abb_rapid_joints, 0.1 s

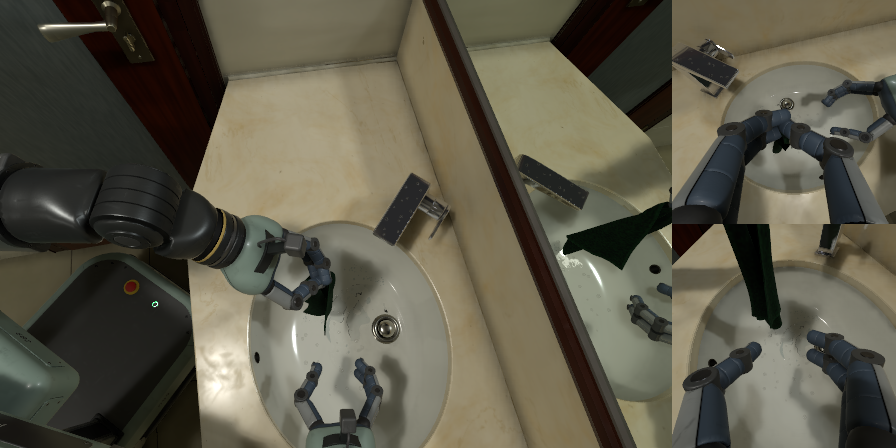R joints 76 81 134 49 -98 -18, 349 -600 846, 67 42 -62, 53 -85 0, 50, tips 0 -34 146, 12 33 147, -12 33 147. L joints -59 96 195 6 -55 81, 431 -504 964, 27 -61 -75, -91 -40 0, 0, tips 0 3 142, 12 -1 143, -12 -9 146. Torso joints 573. Camera 346 -554 1451, 32 14 -94, 54 -84 6
T_ROB_R: MoveAbsJ [75.6,81.1,134.3,49.4,-98.0,-18.2], vmax, fine, tool0;
T_ROB_R: g_MoveTo 49.9;
T_ROB_R: Set_thumb [0.0,-33.9,145.7];
T_ROB_R: Set_index [11.5,33.1,146.8];
T_ROB_R: Set_middle [-11.5,33.2,146.7];
T_ROB_L: MoveAbsJ [-58.9,96.0,194.9,6.0,-54.6,81.1], vmax, fine, tool0;
T_ROB_L: g_MoveTo 0.0;
T_ROB_L: Set_thumb [0.0,2.6,142.5];
T_ROB_L: Set_index [11.5,-1.1,143.2];
T_ROB_L: Set_middle [-11.5,-8.7,146.3];
Set_torso [573.1];

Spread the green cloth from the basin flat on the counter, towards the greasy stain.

T_ROB_R: g_MoveTo 50.2;
T_ROB_R: Set_thumb [0.0,-34.2,145.7];
T_ROB_R: Set_index [11.5,33.3,146.8];
T_ROB_R: Set_middle [-11.5,33.4,146.7];
T_ROB_L: Set_thumb [0.0,-16.5,130.6];
T_ROB_L: Set_index [11.5,11.0,136.5];
T_ROB_L: Set_middle [-11.5,12.2,136.2];
